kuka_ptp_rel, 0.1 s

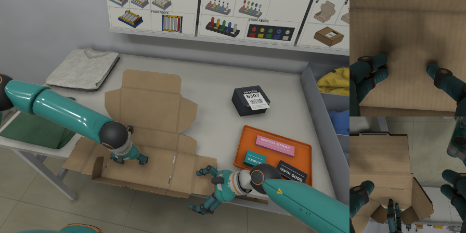R joints 67 102 -66 126 -53 39 15, 376 -233 833, 5 63 -77, -100 -2 -8, 94, tips 0 -56 146, 12 55 147, -12 55 147. L joints 117 41 -94 113 -101 75 11, 441 17 821, 21 4 -98, 1 -100 -4, 53, tips 0 35 145, 12 -36 147, -12 -35 146. Torso joints 404. Base. Camera 125 -212 1477, 64 14 -76, 20 -98 -1

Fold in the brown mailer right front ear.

R: PTP_REL {A1 3.08, A2 -0.95, A3 -2.72, A4 0.64, A5 -1.70, A6 -0.76, A7 2.55}
R: GRIP(94.8)
L: PTP_REL {A1 0.10, A2 0.01, A3 0.04, A4 0.05, A5 0.05, A6 0.07, A7 0.04}
L: GRIP(55.7)
